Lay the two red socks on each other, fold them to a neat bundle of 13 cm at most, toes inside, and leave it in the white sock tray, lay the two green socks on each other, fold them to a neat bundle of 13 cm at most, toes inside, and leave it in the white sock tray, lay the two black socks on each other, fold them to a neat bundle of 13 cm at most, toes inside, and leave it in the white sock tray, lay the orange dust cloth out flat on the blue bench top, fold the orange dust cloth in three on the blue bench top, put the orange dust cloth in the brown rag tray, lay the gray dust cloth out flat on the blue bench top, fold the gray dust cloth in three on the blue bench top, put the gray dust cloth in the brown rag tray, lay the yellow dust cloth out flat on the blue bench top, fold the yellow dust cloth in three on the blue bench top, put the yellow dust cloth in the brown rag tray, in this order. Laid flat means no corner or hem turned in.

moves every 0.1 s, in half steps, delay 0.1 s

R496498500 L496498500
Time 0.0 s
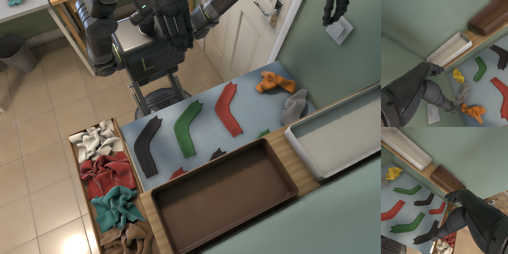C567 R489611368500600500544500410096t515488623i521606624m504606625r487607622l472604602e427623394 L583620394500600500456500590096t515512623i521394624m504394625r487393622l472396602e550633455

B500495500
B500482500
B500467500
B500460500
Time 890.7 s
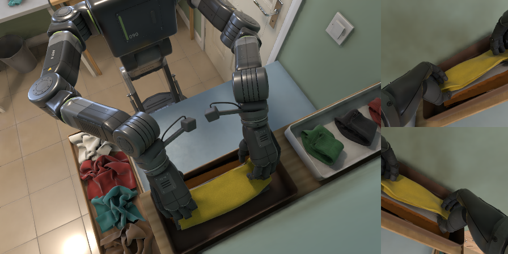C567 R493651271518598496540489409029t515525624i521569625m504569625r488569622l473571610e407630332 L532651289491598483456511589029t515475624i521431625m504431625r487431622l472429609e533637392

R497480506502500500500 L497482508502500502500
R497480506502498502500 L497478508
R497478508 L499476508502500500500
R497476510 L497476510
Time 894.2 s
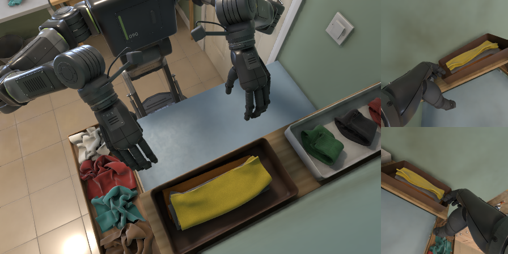C567 R467633300521598492542484411080t515499624i522594625m504594625r488595622l473592608e377625334 L527633329493597478453516587080t515501624i521405626m504406626r487405621l472404607e555639409

R454500553498500500500 L504498575e532506542
R456500550 L504500571500500500500e533496548
R463498546 L505500563e533488552
R472498537 L505500551e524490541
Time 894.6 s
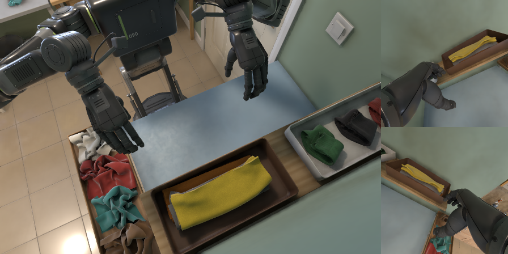C567 R458633311522597491542483411080t515499624i522594625m504594625r488595622l473592608e365626337 L528634344494597477452517586080t515501624i521405626m504406626r487405621l472404607e563639420

R479500526 L504500537e517496530
R488500515 L502498520e507498513
Le502502502
hold
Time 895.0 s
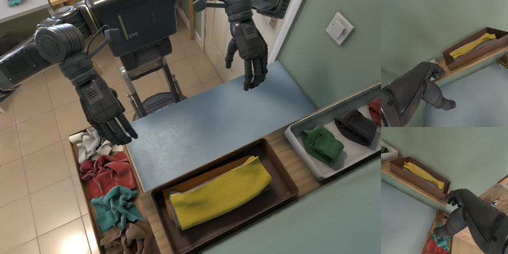C567 R455634314521597491542483411080t515499624i522594625m504594625r488595622l473592608e363626338 L529634349494597477452517586080t515501624i521405626m504406626r487405621l472404607e565639424

hold
hold
R513496491498500500500t500507500i499493500m500494500r500495500l499493501 L498498486498500498500t500495500i500505500m500505500r500507500l500505502
R529496475t500513500i499488500m500489500r500489500l499488501 L498498464t500489500i500510500m500511500r500512500l500510502
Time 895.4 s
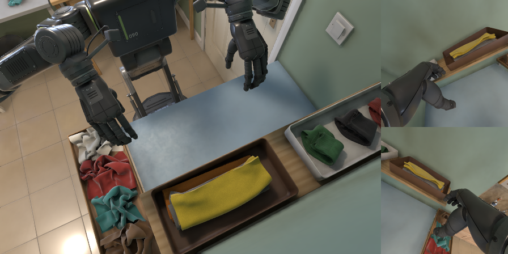C567 R455633313521597491542483411077t515501624i521592625m504593625r488594622l473590609e363626338 L528634348494597477453517586078t515500624i521406626m504406626r487406621l472405607e565639423

R545500459496502498500t500513500i500487500m500488500r500488500l499489500 L498500439496502498500t500488500i500511500m500512500r500513500l500511502
R554502447496504498500t500511500i500489500m500488500r500488500l500494499 L498500425494502497500t500489500i500511500m500512500r500512500l500508501
R558502444494504497500i500496500m500498500r500493500l500500499 L499502419t500499500i500501500m500501500r500504500
R556502448494502497500t500499500m500499500r500499500l500501500 L498502423494502497500t500489499i499506499m500503499r500504500l500505500
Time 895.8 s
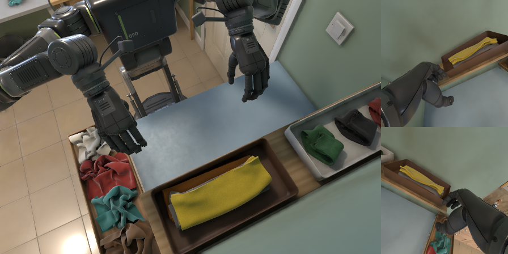C567 R464634305522597489541481411050t515514624i521579625m504580625r488580622l472579609e370626336 L528634335495597476454520586053t515488625i521419626m504420626r487420621l472416609e562639418

R551502451494502497500t500499500i500499500m500499500r500498500l501500500 L500500430t500498500i500504500m500503500
R549502453494502497500t501509499i500494499m500495499l500499500 L499502432494502497500t500496500i500505500
R547502455496502498500t500502500i500498500m500498500 L503502436t500494500i500504500m500503500
R545504455496502498500t500505500i500498500m500498500 L505504438496500500500t501483497i500509499m500505499e476494475
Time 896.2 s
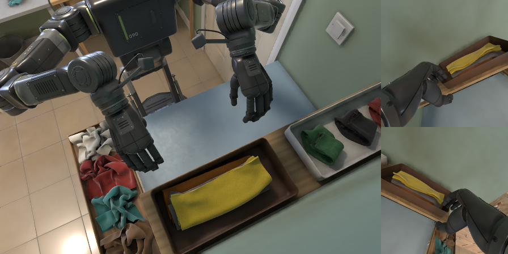C567 R474635294523596486539478411043t516518624i521575625m504578625r488578622l473579609e380626333 L528635320496596474455522587046t515483624i521423626m504422626r487422621l472421609e556638410

R543506454t499497501i500502501 L506504442496500500500t500501500i500500499m500501500
R541506458498502498500l500501500 L508506445i500497500
R537506460t500498500 L510508449
R534508461 L511510451m500499500
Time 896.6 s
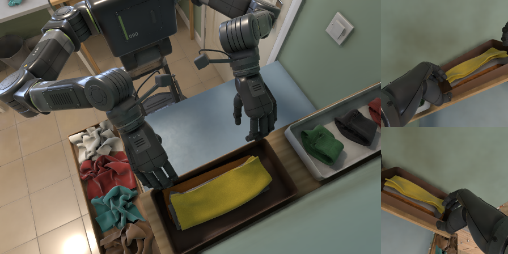C567 R484637283524596485538477410045t515517625i521577626m504577625r488577622l472579609e392626332 L530637307496596472455523586043t515482624i521423625m504424625r487423621l472421609e549637404

R534512461 L511512453
R534516463 L511516453498500502500
R530520465498500498500 L513520457
R525522469 L512522461
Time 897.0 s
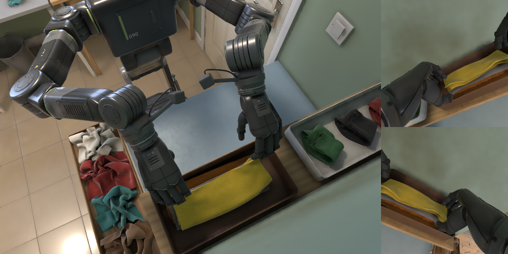C567 R491640275524596485538477410045t515517624i521577626m504577625r488577622l472580609e400627332 L533640297495596472455523586045t515483624i521423625m504423625r487423621l472421609e544637399

R521522474500500498500 L511520469
R516520480 L509520477498498502500
R512518483 L506520485
R509516489 L505518488498500500500
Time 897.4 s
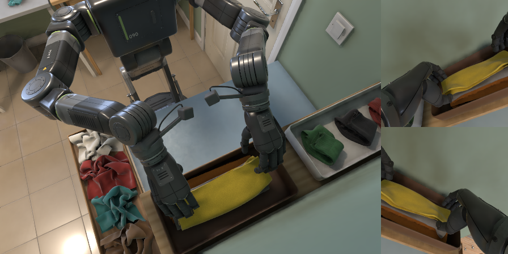C567 R494645270525596486538477410045t515517624i521577626m504577625r488577622l472580609e405630332 L534645291495596471455523586045t515483624i521423625m504423625r487423621l472421609e541639396

R507518491 L507516491
R505518492 L505516492
R503516494 L502516496
R502514498 L502514498
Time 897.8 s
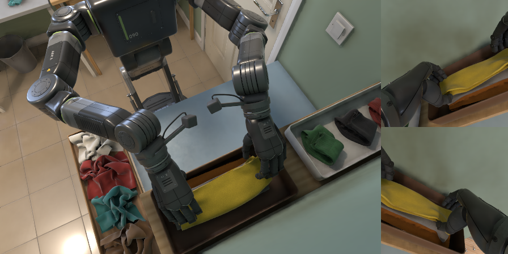C567 R496648268525596486538477410045t515517624i521577626m504577625r488577622l472580609e406631332 L536648289495596471455524586045t515483624i521423625m504423625r487423621l472421609e540640396

R500510500 L500510500
R500506502 L500508502
hold
hold
